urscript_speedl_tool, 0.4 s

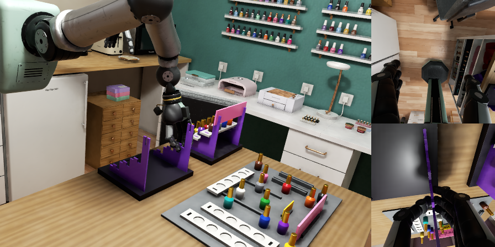R 44 441 982, 29 95 -11, 63 -10 77, 0, tips 0 -11 145, 23 7 146, 0 7 146, -23 7 147. L -273 239 1551, 0 100 0, 79 0 -62, 126, tips 0 76 145, 23 -74 147, 0 -74 147, -23 -74 147. Base. Camera 1397, 5 34 94, 99 -14 0

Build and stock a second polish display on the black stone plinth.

speedl(in_tool([0.000, 0.000, 0.001, 0.00, 0.00, 0.00]), a=5) # right
rq_move(248) # right
set_thumb([0.000, -0.017, 0.004]) # right
set_index([0.000, 0.014, 0.003]) # right
set_middle([0.000, 0.015, 0.004]) # right
set_ring([0.000, 0.012, 0.002]) # right
speedl(in_tool([0.000, 0.000, 0.000, 0.00, 0.00, 0.00]), a=5) # left
rq_move(0) # left
set_thumb([0.000, 0.000, 0.000]) # left
set_index([0.000, 0.000, 0.000]) # left
set_middle([0.000, 0.000, 0.000]) # left
set_ring([0.000, 0.000, 0.000]) # left
set_base([0.000, 0.000, 0.000])
